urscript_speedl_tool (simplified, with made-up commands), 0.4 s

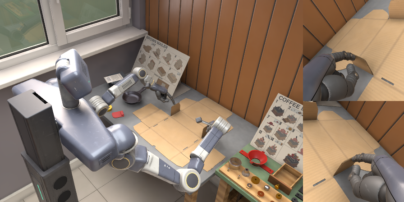R 310 1104 1128, -15 98 10, 33 -5 94, 0, tips 33 78 95, 35 117 118, 5 40 64, -10 38 59, -22 38 55. L 70 1104 1405, 7 98 -17, -98 4 -19, 0, tips 33 -78 94, 37 -117 117, 5 -40 64, -10 -38 59, -22 -38 55. Base. Camera 1175, 0 61 79, 100 -1 0

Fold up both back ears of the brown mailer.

right: speedl(in_tool([0.100, 0.063, 0.034, 0.20, -0.35, 0.03]), a=5)
right: rq_move(255)
right: set_thumb([0.000, 0.000, 0.000])
right: set_index([-0.009, -0.010, 0.004])
right: set_middle([0.000, 0.000, 0.000])
right: set_ring([0.000, 0.000, 0.000])
right: set_little([0.000, 0.000, 0.000])
left: speedl(in_tool([0.103, -0.064, 0.034, -0.20, -0.34, -0.04]), a=5)
left: rq_move(255)
left: set_thumb([0.000, 0.000, 0.000])
left: set_index([-0.007, 0.007, 0.005])
left: set_middle([0.000, 0.000, 0.000])
left: set_ring([0.000, 0.000, 0.000])
left: set_little([0.000, 0.000, 0.000])
set_base([0.001, 0.000, 0.000])
